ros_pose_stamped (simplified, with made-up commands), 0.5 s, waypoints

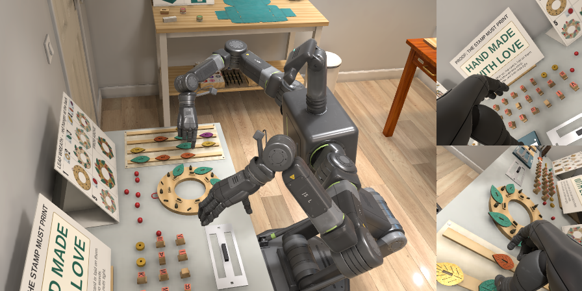R 437 -199 886, 1 3 -100, 6 100 3, 29, tips 15 16 124, 15 78 125, 7 43 74, -10 41 66, -21 39 60. L 425 384 1109, 2 0 -100, -100 0 -2, 96, tips 15 12 123, 21 -106 124, 4 -106 125, -13 -107 122, -28 -104 102. Base. Camera 597 1098 1898, -16 -77 -62, -98 17 3
right_pose: {position: {x: 0.4370, y: -0.1988, z: 0.8863}, orientation: {x: 0.031, y: 0.999, z: 0.013, w: 0.002}}
right_gripper: {position: 0.0290}
right_thumb: {thumb_x: 0.0149, thumb_y: 0.0165, thumb_z: 0.1244}
right_index: {index_x: 0.0153, index_y: 0.0778, index_z: 0.1249}
right_middle: {middle_x: 0.0067, middle_y: 0.0432, middle_z: 0.0736}
right_ring: {ring_x: -0.0097, ring_y: 0.0407, ring_z: 0.0657}
right_little: {little_x: -0.0214, little_y: 0.0393, little_z: 0.0595}
left_pose: {position: {x: 0.4250, y: 0.3837, z: 1.1092}, orientation: {x: -0.707, y: 0.707, z: -0.010, w: 0.008}}
left_gripper: {position: 0.0960}
left_thumb: {thumb_x: 0.0151, thumb_y: 0.0120, thumb_z: 0.1231}
left_index: {index_x: 0.0211, index_y: -0.1057, index_z: 0.1242}
left_middle: {middle_x: 0.0040, middle_y: -0.1062, middle_z: 0.1253}
left_ring: {ring_x: -0.0125, ring_y: -0.1069, ring_z: 0.1216}
left_little: {little_x: -0.0281, little_y: -0.1044, little_z: 0.1022}
base: {forward: 0.0000, left: 0.0000, turn_left: 0.000}

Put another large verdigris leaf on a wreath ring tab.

right_pose: {position: {x: 0.4531, y: -0.2988, z: 0.8717}, orientation: {x: 0.056, y: 0.998, z: 0.012, w: 0.000}}
right_gripper: {position: 0.0291}
right_thumb: {thumb_x: 0.0149, thumb_y: 0.0162, thumb_z: 0.1246}
right_middle: {middle_x: 0.0067, middle_y: 0.0433, middle_z: 0.0729}
right_ring: {ring_x: -0.0097, ring_y: 0.0407, ring_z: 0.0655}
right_little: {little_x: -0.0212, little_y: 0.0393, little_z: 0.0595}
left_pose: {position: {x: 0.4246, y: 0.3831, z: 1.1092}, orientation: {x: -0.707, y: 0.707, z: -0.010, w: 0.008}}
base: {forward: 0.0000, left: -0.0002, turn_left: 0.000}
